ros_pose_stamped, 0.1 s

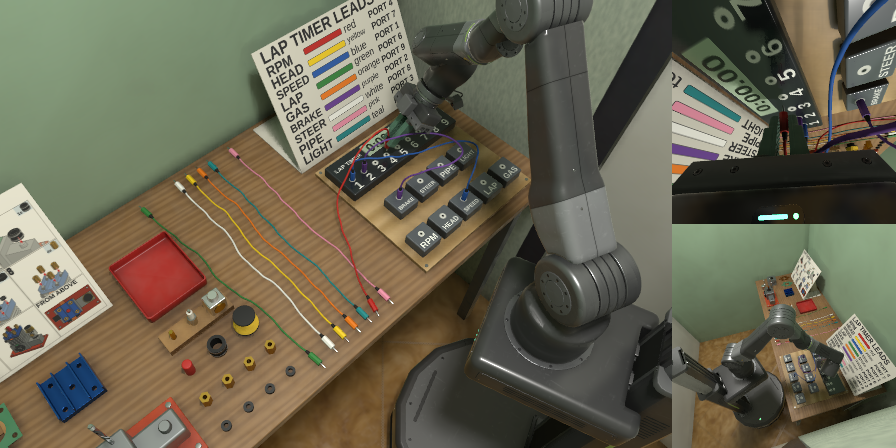R 509 -284 91, 38 44 -82, -76 65 0, 11. Base. Camera 235 557 1042, 24 -50 -83, -89 -45 1
pose: {position: {x: 0.5088, y: -0.2835, z: 0.0912}, orientation: {x: -0.399, y: 0.865, z: 0.125, w: 0.276}}
gripper: {position: 0.0109}
base: {forward: 0.0000, left: 0.0000, turn_left: 0.000}

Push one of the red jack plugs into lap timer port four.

pose: {position: {x: 0.5087, y: -0.2838, z: 0.0882}, orientation: {x: -0.399, y: 0.865, z: 0.126, w: 0.276}}
gripper: {position: 0.0000}
base: {forward: 0.0000, left: 0.0002, turn_left: 0.000}
